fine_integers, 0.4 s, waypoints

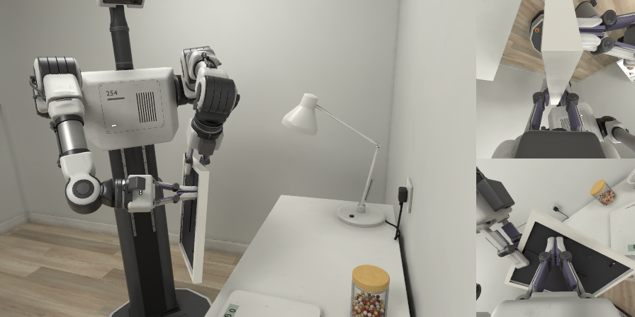R 680 32 1154, 11 98 -16, 54 -19 -82, 0. L 614 65 1191, -55 -11 -83, -11 -97 20, 18. Camera 1375 -152 1435, -88 39 -28, 41 91 -5
67964,3186,115425,-17064,-4201,-5240,8,61368,6530,119070,28474,-2370,-8350,1796

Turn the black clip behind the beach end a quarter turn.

67785,3251,115025,-16471,-7064,-7518,0,61377,6467,119241,28437,-2358,-8325,37
